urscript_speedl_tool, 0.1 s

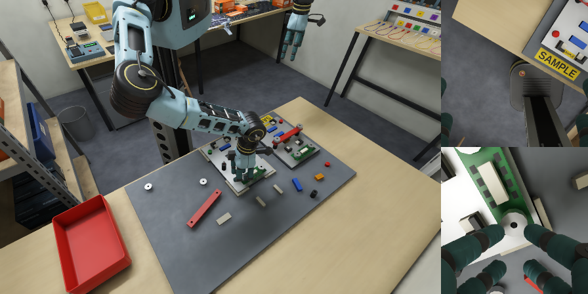R 62 635 438, -9 100 -2, 18 0 -98, 16, tips 18 -16 131, 19 16 131, -19 16 131, -19 -15 131. L 282 401 878, 0 100 0, -42 0 -91, 112, tips 19 66 131, 19 -66 131, -19 -66 131, -19 66 131. Base. Camera 716, -1 75 66, 100 1 0

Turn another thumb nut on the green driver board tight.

speedl(in_tool([0.002, 0.040, -0.001, -0.20, 0.01, -2.18]), a=5) # right
rq_move(219) # right
set_thumb([0.000, 0.000, 0.000]) # right
set_index([0.000, 0.000, 0.000]) # right
set_middle([0.000, 0.000, 0.000]) # right
set_ring([0.000, 0.000, 0.000]) # right
speedl(in_tool([0.000, 0.000, 0.000, 0.00, 0.00, 0.00]), a=5) # left
rq_move(0) # left
set_thumb([0.000, 0.000, 0.000]) # left
set_index([0.000, 0.000, 0.000]) # left
set_middle([0.000, 0.000, 0.000]) # left
set_ring([0.000, 0.000, 0.000]) # left
set_base([0.000, 0.000, 0.00])
